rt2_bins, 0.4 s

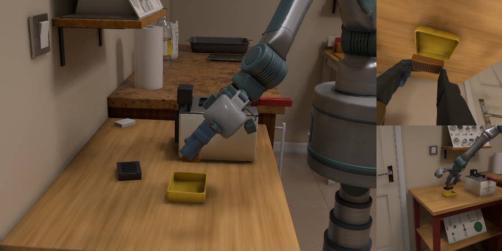R 340 667 109, 56 29 -77, -32 94 13, 58. Camera -32 1523 473, 38 -87 -31, -91 -41 2

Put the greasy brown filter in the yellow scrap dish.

0 128 142 109 128 128 128 118
